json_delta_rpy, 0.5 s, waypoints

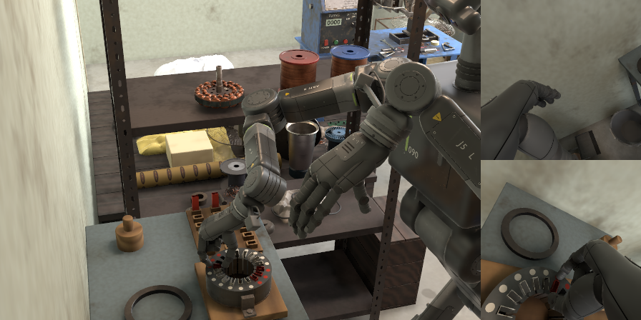R 497 -120 78, 1 3 -100, 91 -42 0, 11, tips 15 28 124, 15 65 125, 7 44 67, -10 41 60, -22 40 54. L 424 240 431, 0 0 -100, -100 0 0, 96, tips 15 12 123, 21 -106 124, 4 -106 125, -13 -107 122, -28 -104 102. Camera 806 901 964, -29 -81 -50, -94 34 0

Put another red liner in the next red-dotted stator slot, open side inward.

{"right": {"position": {"x": -14.7, "y": -48.1, "z": 32.1}, "rotation": {"roll": -0.5, "pitch": 0.3, "yaw": 3.3}, "grip": 0.13, "thumb": {"thumb_x": 0.1, "thumb_y": -0.6, "thumb_z": 0.0}, "index": {"index_x": -1.0, "index_y": 1.6, "index_z": 0.0}, "middle": {"middle_x": -0.5, "middle_y": -0.7, "middle_z": 5.7}, "ring": {"ring_x": 0.0, "ring_y": -0.2, "ring_z": 4.0}, "little": {"little_x": 0.6, "little_y": -0.3, "little_z": 3.8}}, "left": {"position": {"x": 0.2, "y": 0.6, "z": -0.2}}}
